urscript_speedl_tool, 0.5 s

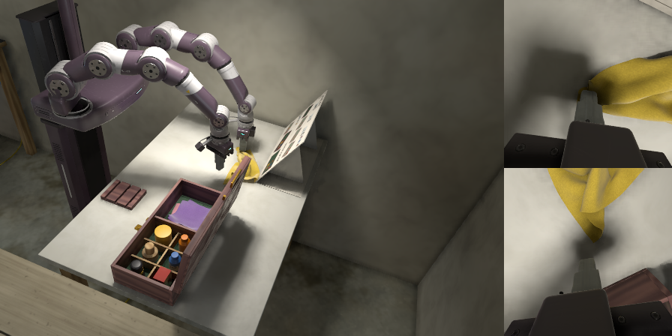R -20 967 1105, 5 100 -2, 77 -5 -64, 0. L 71 1045 1330, 2 100 -1, -19 0 -98, 0. Base. Camera 1060, 7 66 75, 99 -11 0

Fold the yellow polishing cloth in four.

speedl(in_tool([0.027, 0.015, 0.052, 0.01, -0.01, -0.60]), a=5) # right
rq_move(253) # right
speedl(in_tool([0.000, 0.000, 0.000, 0.00, 0.00, 0.00]), a=5) # left
rq_move(246) # left
set_base([0.000, 0.000, 0.000])
